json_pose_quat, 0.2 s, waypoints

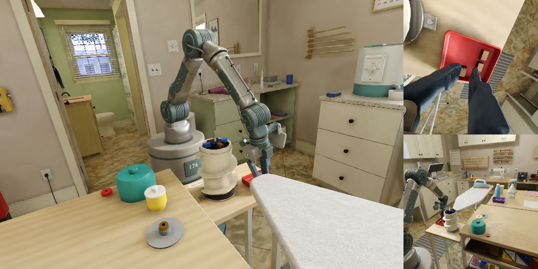R 589 1 51, 4 20 -98, 24 95 20, 21. Camera 947 -611 481, -71 62 -34, 68 73 -9
{"arm": {"position": [0.589, 0.001, 0.051], "rotation": [0.010, 0.121, 0.987, 0.102], "gripper": 0.021}}

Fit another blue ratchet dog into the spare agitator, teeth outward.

{"arm": {"position": [0.588, -0.004, 0.095], "rotation": [0.010, 0.104, 0.989, 0.102], "gripper": 0.032}}
